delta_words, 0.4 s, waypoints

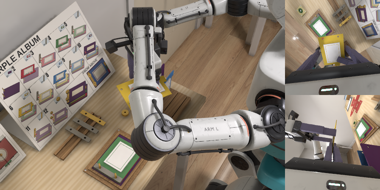R 30 889 791, -5 0 -100, -1 100 0, 5. L 2 881 746, 0 100 0, -45 0 89, 114. Base. Camera 1915, 0 77 63, 100 0 0

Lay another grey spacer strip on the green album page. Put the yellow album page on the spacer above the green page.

R right 0 close 5 L up 1 tipleft 1 close 23 B500500500
